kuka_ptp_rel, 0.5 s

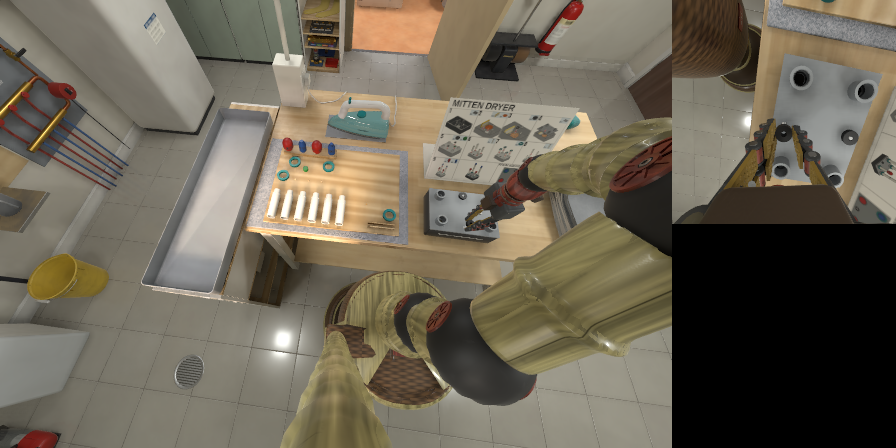R joints 37 -8 32 114 0 41 -136, 353 -245 106, 0 0 -100, 99 15 0, 25. Torso joints 216. Base. Camera 32 193 797, 38 2 -92, 6 -100 0

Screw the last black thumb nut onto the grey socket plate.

PTP_REL {A1 -0.05, A2 1.09, A3 1.14, A4 -0.03, A5 -0.05, A6 -2.15, A7 0.08}
GRIP(1.2)
